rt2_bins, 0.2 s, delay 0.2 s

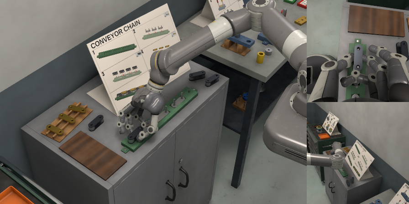R 586 207 43, 12 49 -86, 99 -12 7, 12, tips 0 -19 177, 30 39 178, 0 16 179, -30 -25 119. Base. Camera -52 1139 1210, 39 -63 -67, -85 -52 0

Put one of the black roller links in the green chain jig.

0 128 128 128 128 128 128 196 128 114 127 128 128 128 128 135 127 128 128 128 128 128 128
